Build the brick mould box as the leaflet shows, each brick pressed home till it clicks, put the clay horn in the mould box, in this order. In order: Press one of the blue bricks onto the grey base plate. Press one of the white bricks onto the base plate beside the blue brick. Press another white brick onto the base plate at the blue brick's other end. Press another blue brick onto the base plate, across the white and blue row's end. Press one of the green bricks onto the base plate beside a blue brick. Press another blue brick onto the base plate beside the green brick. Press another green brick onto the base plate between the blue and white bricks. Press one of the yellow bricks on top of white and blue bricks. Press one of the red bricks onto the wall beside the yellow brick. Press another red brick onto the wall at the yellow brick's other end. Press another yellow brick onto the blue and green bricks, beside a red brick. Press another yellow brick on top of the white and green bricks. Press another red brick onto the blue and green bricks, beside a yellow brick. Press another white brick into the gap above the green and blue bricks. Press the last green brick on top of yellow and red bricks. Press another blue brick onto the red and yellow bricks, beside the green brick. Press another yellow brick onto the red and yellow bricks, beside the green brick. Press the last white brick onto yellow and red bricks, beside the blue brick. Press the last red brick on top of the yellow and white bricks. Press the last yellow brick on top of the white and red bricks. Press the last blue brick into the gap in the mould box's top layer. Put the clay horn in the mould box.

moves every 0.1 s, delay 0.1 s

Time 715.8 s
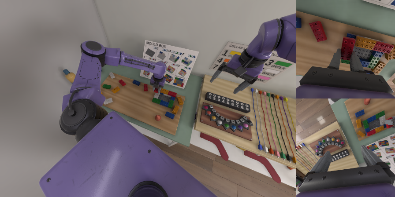C559 R587590320500600500421500562094e591523237 L518657360499600500593500464031e441568346 E538559

hold
L500500501500501500500
hold
L500500500
hold
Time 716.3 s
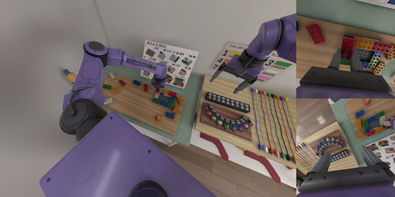C559 R587590320500600500421500562094e591523237 L519657361500600500592500461031e444569346 E538559

L500502500
L500505501
L501508502500499500500
L501512502
L501513501e503508501
L501513500e502509499
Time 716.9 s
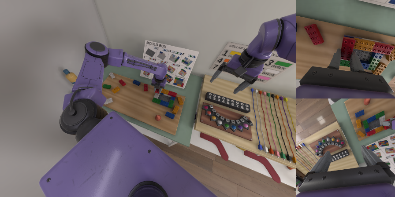C559 R587590320500600500421500562094e591523237 L519659361500600500592500462031e445569346 E538559

L501510499
L501508499
L501506499
hold
hold
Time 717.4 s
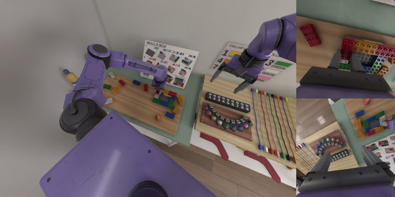C559 R587590320500600500421500562094e591523237 L520663361500600500593500462031e446572347 E538559

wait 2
L500501499
L500500499
L500501499
L500502499
L500503499
hold
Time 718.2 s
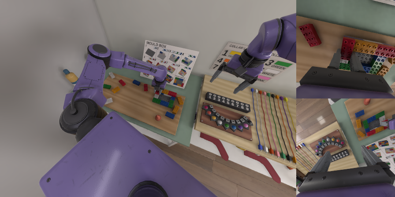C559 R587590320500600500421500562094e591523237 L520663361500600500593500462031e446572347 E538559

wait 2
L500501499
L500500498
L500501498
L500502499
L500502499
hold
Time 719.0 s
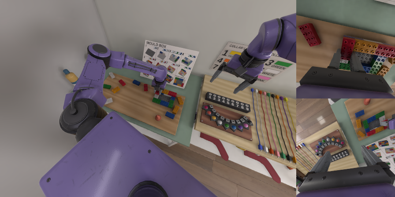C559 R587590320500600500421500562094e591523237 L520663361500600500593500462031e446572347 E538559

hold
hold
L500509499499500500500
L500516499498500500500
L500519499497500501500
L500521499
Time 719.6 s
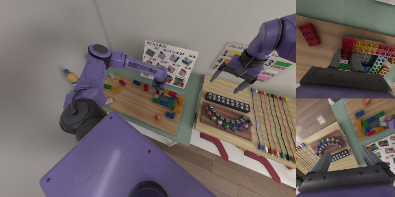C559 R587589320500600500421500562094e591523237 L520664361500600501593500462031e446572347 E538559

hold
L499518499
L499510499499500500500
L499502499500500499500
L500501499
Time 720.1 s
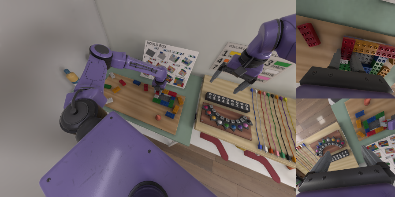C559 R587589320500600500421500562094e591523238 L520665362499600500593500462031e448572348 E538559

hold
L500500499
hold
hold
hold
L500501500501500500510
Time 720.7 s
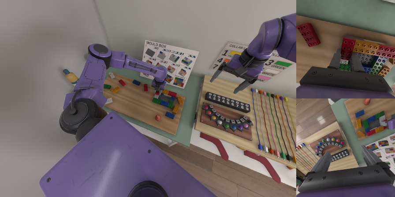C559 R587589320500600500421500562094e591523237 L520664360500600500592500462031e446571347 E538559

hold
hold
hold
L500493500
L500482500e493496500
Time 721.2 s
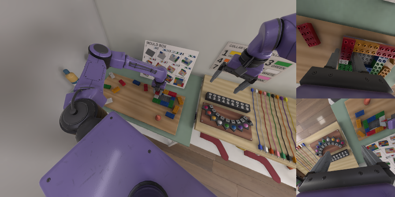C559 R587589320500600500421500562094e591523237 L520665360499600500592501462041e447571347 E538559

L491475500500497499500
L476476501500491500500
L457483502499486500511
L443490504499485500500
L433497504499485500500
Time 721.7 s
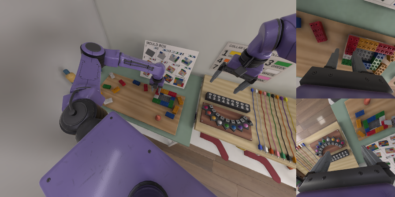C559 R587590320500600500421500562094e591523237 L514657361500600501595500468044e438569345 E538559

L429500504500485500500
L428502503500484500500
L428503503500483501500
L428503503500483501500
L428503503500483501500
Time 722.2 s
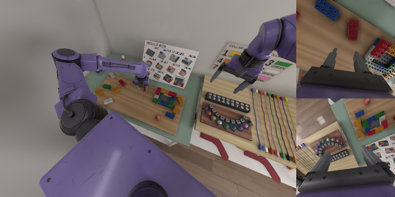C559 R587590320500600500421500562094e591523237 L487657363501600500599499489052e414570335 E538559

L428503504500483500500
L428503504500483500500
L428502504500483501500e464512451
L428502504500483501500e470508453
L427502504499483501500e475506455
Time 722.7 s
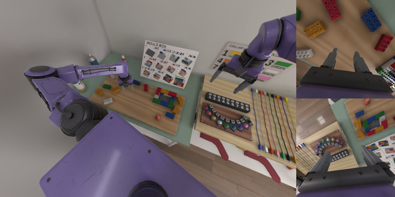C559 R587590320500600500421500562094e591523237 L459658364501600500599499512052e396576316 E538559

L427502504500483501500e479507456
L428502504500484500500
L428502504500484500500
L428503503500484500500
L428503503500484501500
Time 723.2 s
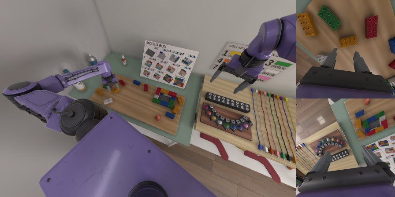C559 R587590320500600500421500562094e591523237 L431658366501600500594499534052e387579299 E538559

L429504503500484501500
L431506504500485501500
L441508503500486501500
L458511502500487501500
L475510501500490500500
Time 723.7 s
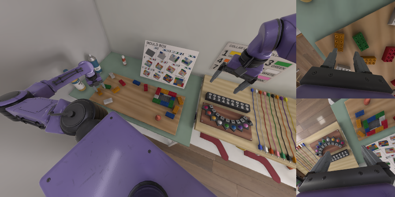C559 R587590320500600500421500562094e591523237 L404660368500600500585500553052e385580290 E538559

hold
L496503500
hold
hold
hold
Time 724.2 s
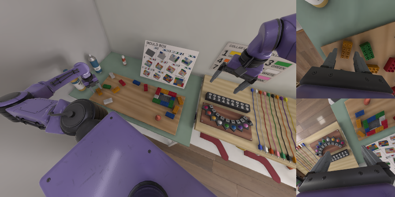C559 R587590320500600500421500562094e591523237 L397663368500600500580500561052e385580290 E538559

L501508500
L501516500e502507505
L501521500
L501519500
L501514500
L501510500
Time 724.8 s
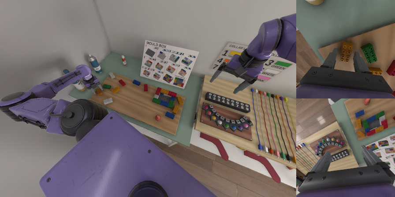C559 R587590320500600500421500562094e591523237 L397668368500600500580500561052e385582291 E538559

hold
hold
hold
L500500500500500500460
L500500500500500500460
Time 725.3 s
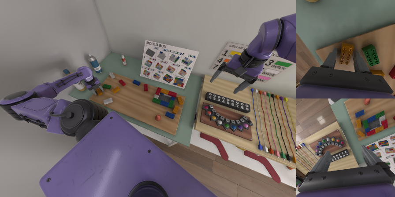C559 R587590320500600500421500562094e591523237 L398671368500600500580500561052e385582292 E538559

L500500500500500500460
L500500500500500500490
L500499500500500500490
L500495500500500500490
L501489499
L507478498500504500500
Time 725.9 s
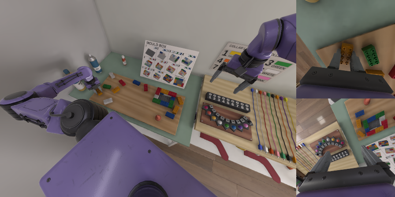C559 R587590320500600500421500562094e591523237 L398670368500600500580500561031e385582292 E538559

L516470497500508500500
L534470495500511500500
L550476492500512500500
L563485490500513500500
L569491489500513500500e503497514
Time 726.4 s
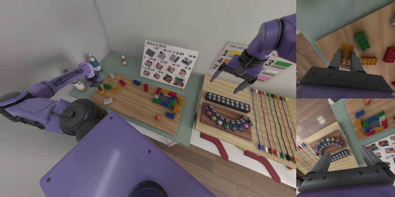C559 R587590320500600500421500562094e591523237 L408661366500600500586500551031e385580290 E538559

L571495489500513500500e505498520
L571496489499513500500e506498524
L571496489500514500500
L571496488500514500500
L571497488500514499500
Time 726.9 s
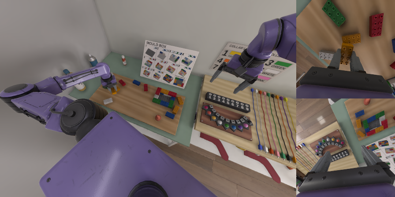C559 R587590320500600500421500562094e591523237 L436658362499600500594501535031e387578297 E538559

L571497488500513499500
L571497489499513499500
L571497489500513500500
L571496489500513500500
L571496488500513500500
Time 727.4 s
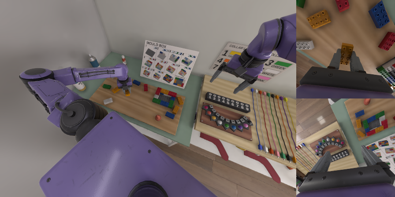C559 R587590320500600500421500562094e591523237 L464657358499600500599501517031e395576315 E538559

L571496488500513499500
L571496488500513499500
L571497489500513499500
L571496489500513499500
L571497489500513500500e563492534
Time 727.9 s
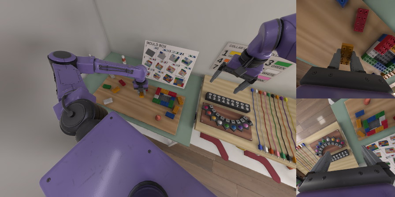C559 R587590320500600500421500562094e591523237 L491656353499600500600501500031e413571334 E538559

L571496488500514500500
L571497488500514500500
L572496488500514499500
L572496488500513499500e567498512
L571497489500512499500e566501507
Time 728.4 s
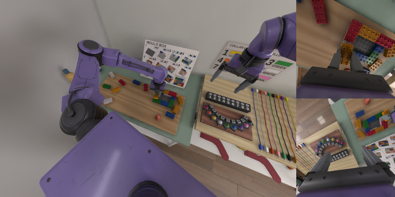C559 R587589320500600500421500562094e591522236 L519654349499600500598501481031e440567345 E538559

L569499489500512499500e566505502
L565502490500512499500e561507498
L552508491500511499500e549510496
L536511495500510499500e535511496
L519510497e519509497
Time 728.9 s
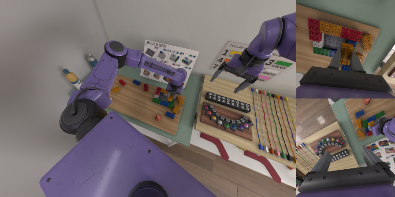C559 R587589320500600500421500562094e591523237 L544655345499600500594501465031e465569346 E538559

Le508505499
hold
hold
L500500501
hold
L500502501
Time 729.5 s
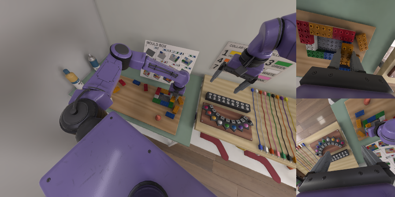C559 R587589320500600500421500562094e591523237 L548657344500600500592500461031e470571346 E538559

L500504502
L500508502
L501511502
L501513501
L501512501
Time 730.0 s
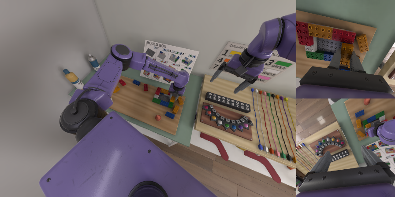C559 R587589320500600500421500562094e591523237 L548659345500600500592500462031e470572346 E538559

L501510501
L500508501
L500506501
hold
hold
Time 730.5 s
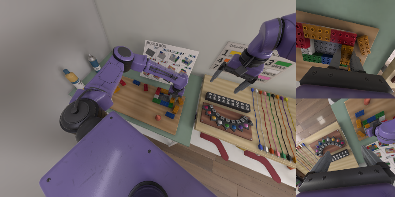C559 R587589320500600500421500562094e591523237 L548663345500600500592500462031e472573345 E538559

hold
L501501500
L501500500
L501501500
L501502500
hold
L501503500
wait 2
L501501500e499504500
L501500500
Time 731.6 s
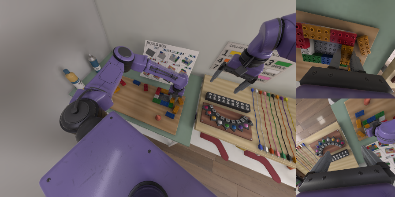C559 R587589320500600500421500562094e591523237 L548663345500600500592500461031e472574345 E538559

L501500500
L501501500
hold
L500502500
hold
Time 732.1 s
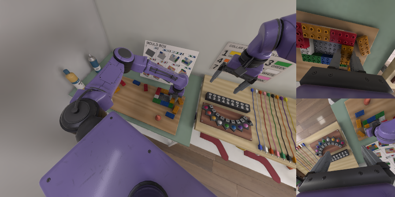C559 R587590320500600500421500562094e591523237 L548664345500600500592500462031e472575345 E538559

hold
L500509500
L500515500
L500519500
L500520500
L500519500
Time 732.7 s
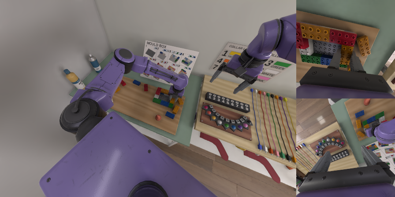C559 R587589320500600500421500562094e592523238 L549665346500600500592500462031e473576346 E538559

L500517500
L500510500
L500502500
L500501500
L500500500
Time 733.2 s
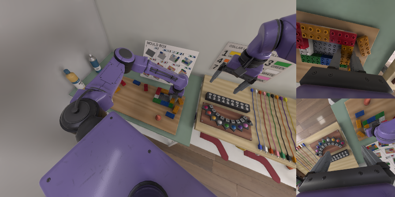C559 R587590320500600500421500562094e591523237 L549665345500600501592500462031e473575345 E538559

hold
hold
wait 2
L500500499500500500510
hold
hold
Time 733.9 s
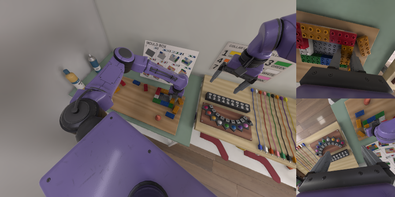C559 R587590320500600500421500562094e591523237 L548665345500600500592500462032e472575345 E538559

L500500500
L500494500
L500484500e497494501
Re501499500 L502476491500502500500e496490501
L506473475500506500500e500487501
L509482458500509500500e509491498
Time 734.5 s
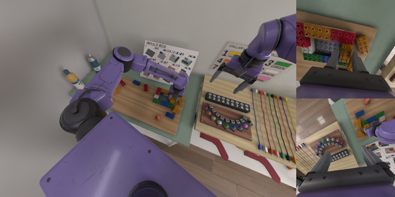C559 R587590320500600500421500562094e591523237 L548662345500600500592500462041e471573345 E538559

L512497448500511500500e516497496
L511511452500510501500e521505494
L508521465499509501500
L504521480499506500500
hold
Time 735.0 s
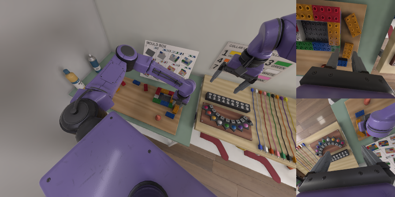C559 R587589320500600500421500562094e591523237 L552659328500600501587501450041e477572344 E538559

hold
hold
hold
hold
L498493496
L495489492
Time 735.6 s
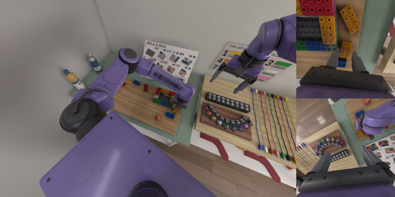C559 R587590320500600500421500562094e591523237 L553663326500600500585500448041e478574344 E538559

L493498488
L492514486500499501500
L494526489e504514498
L497528493e503516498
L498522497500500500500e503515498
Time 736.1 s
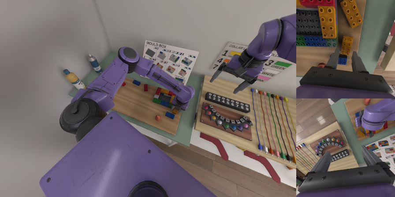C559 R587590320500600500421500562094e591523237 L551665322500600500586500448041e478574344 E538559

L499514499
hold
L500503500
hold
L500501500500500500460
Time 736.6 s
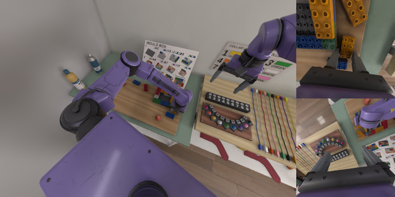C559 R587590320500600500421500562094e591523237 L550671321500600500586500448041e478578343 E538559

hold
hold
hold
L500499500
L500495500
L500489500
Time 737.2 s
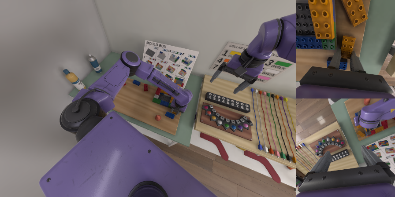C559 R587590320500600500421500562094e591523237 L550671321500600500586500448031e478578343 E538559

L499477500500499500500
L497465502500498500500
Re500500500 L487455508500497500500e477474507
L474454516500495500500e464475509
L459464525500494500500e448480510
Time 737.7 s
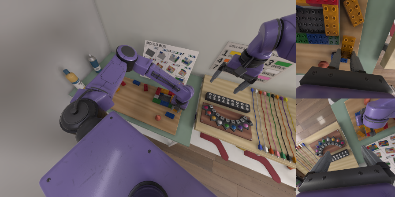C559 R587590320500600500421500562094e591523237 L548660323500600500587500450031e476572344 E538559

L448478532500494500500e439488508
L441492536500495501500
L439500538500495501500
L440505537500495501500
L444508534500495501500e443505493
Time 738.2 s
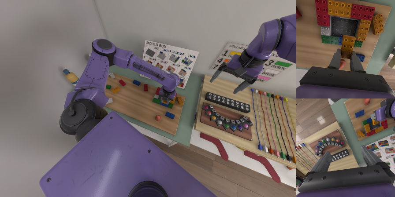C559 R587590320500600500421500562094e591523237 L528653335500600500590500457031e453567347 E538559

L455512526500496501500
L469514519500496501500
L482512510
L492508505
hold
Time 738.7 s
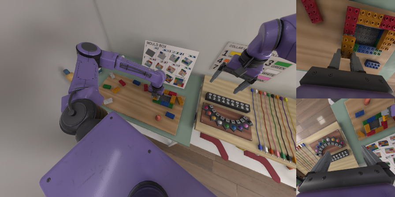C559 R587590320500600500421500562094e591523237 L514657344500600500592500462031e437569345 E538559

hold
hold
L501503500
L501506501500501499500
L501510501
L501513501
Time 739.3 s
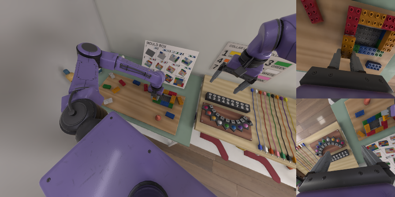C559 R587590320500600500421500562094e591523237 L513659344500600500592500461031e437569345 E538559

L501513501
L501512501
L500509501
L500507501
hold
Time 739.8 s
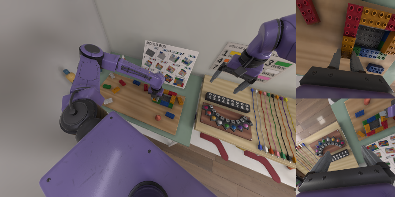C559 R587590320500600500421500562094e591523237 L514663345500600500592500461031e438571345 E538559

L500503500
hold
hold
hold
L500509500499500501500
L500515500
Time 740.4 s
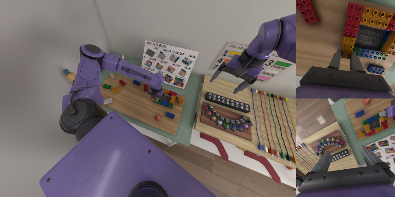C559 R587590320500600500421500562094e591523237 L514664345500600500592500461031e439571345 E538559

L500519500498500501500
L500520500497500501500
hold
L500517500
L500510500499500500500e499506500
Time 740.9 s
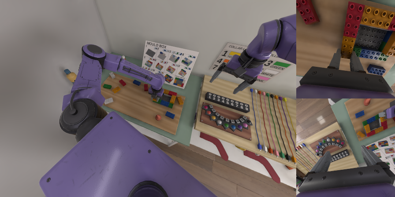C559 R587590320500600501421500562094e592523238 L514665346500600500592500461031e441572347 E538559

L500502500500500499500e496503499
L500501500e495504498
hold
hold
hold
